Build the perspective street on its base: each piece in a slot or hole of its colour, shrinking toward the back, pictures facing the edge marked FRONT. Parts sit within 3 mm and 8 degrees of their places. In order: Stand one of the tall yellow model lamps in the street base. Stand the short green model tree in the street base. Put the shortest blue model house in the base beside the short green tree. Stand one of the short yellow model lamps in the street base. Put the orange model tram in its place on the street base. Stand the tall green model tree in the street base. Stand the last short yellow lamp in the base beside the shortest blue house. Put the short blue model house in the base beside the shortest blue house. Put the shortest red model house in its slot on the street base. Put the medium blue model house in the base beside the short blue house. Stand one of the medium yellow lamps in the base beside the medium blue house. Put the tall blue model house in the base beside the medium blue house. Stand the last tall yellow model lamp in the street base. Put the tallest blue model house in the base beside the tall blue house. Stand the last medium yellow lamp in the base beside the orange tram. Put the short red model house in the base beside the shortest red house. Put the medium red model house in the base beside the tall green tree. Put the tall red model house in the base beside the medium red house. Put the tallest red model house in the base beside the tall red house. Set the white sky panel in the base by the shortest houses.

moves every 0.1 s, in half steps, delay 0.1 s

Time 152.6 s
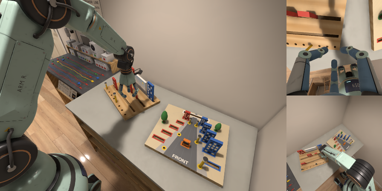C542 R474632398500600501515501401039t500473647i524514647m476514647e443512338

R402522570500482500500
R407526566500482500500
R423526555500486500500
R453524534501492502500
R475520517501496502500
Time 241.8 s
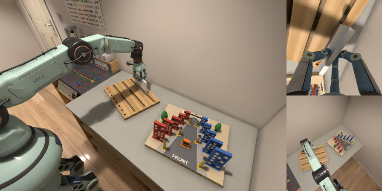C542 R493644452510599508583487554009t500482646i506507643m493507643e428561386

R492436506
R484446513
R475478520
R471506524
R471516524
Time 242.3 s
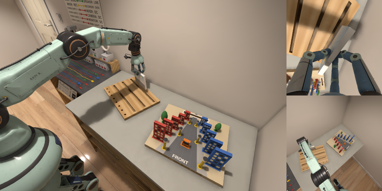C542 R490632455511599508583487554008t500482646i506507643m493507643e426555386

R477516516
hold
hold
hold
hold
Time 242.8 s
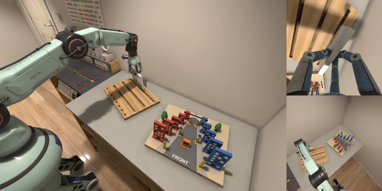C542 R485635458511599508583487554009t500482646i506507643m493507643e424556388

B500498500
B500495500
B500491500
R502500499 B500488500
B500486500
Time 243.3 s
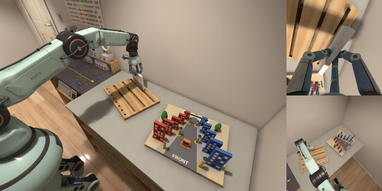C542 R486635457511599508583487554009t500482646i506507643m493507643e425556387

B500483500
B500481500
B500478500
B500475500
B500474500
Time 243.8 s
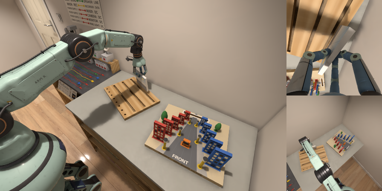C542 R495635451511599508583487554009t500482646i506507643m493507643e433556381

B500472500
B500470500
B500467500
B500466500
B500465500
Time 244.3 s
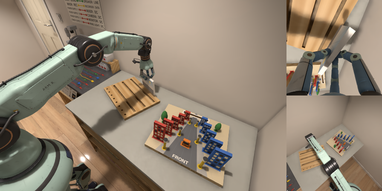C542 R507635441511599508583487554009t500482646i506507643m493507643e446556371

B501464499
B501463499
B500462500
B500461500
B500461500
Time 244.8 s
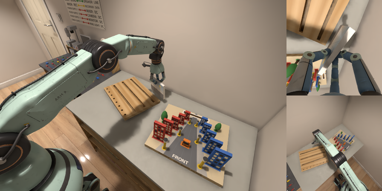C542 R524635429510599508583487554009t500482646i506507643m493507643e462556359

B500461500
B500461500
B500461500
B500461500
B500463500
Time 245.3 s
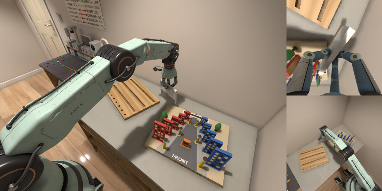C542 R539635417511599508583487554009t500482646i506507643m493507643e479556345

B500464500
B500465500
B500466500
B500468500
B500469500
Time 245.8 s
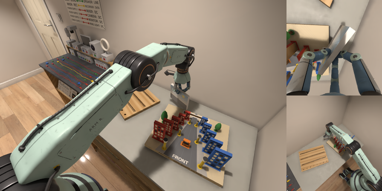C542 R557635403510599508583487554009t500482646i506507643m493507643e495556333

B500471500
B501473500
B501476499
B500478499
B500481500
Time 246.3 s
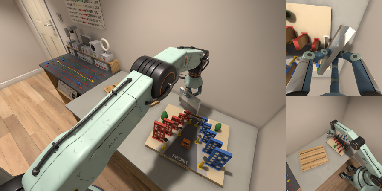C542 R569635393510599508583487554009t500482646i506507643m493507643e507556324

Ri494492496m507493496 B500483501
B500486500
B500489500
B500491500
B500494500
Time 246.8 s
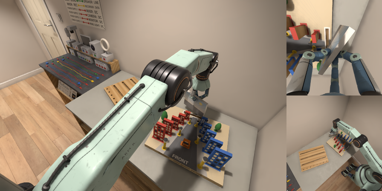C542 R576635388510599508583487554008t500481646i506507643m494507643e514556318

hold
hold
hold
hold
hold
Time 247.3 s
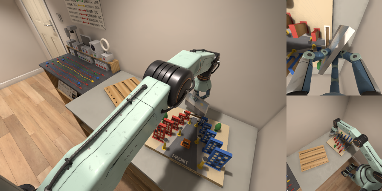C542 R577635387511599508583487554008t500481646i506507643m494507643e515556317

R502486496500494500500
R502474490498486501500
R508472478497468503500
R513480469495452504500
R513496469495450504500i493493495m507493495
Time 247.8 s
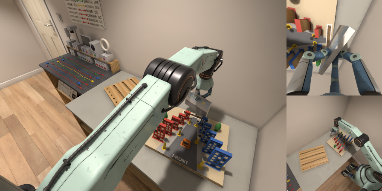C542 R578631385509599508576488564008t500481646i506506643m494507643e516553316

R511514473497456503500
R508528481498470501500
R502532490498486501500
R500524497
R500510500
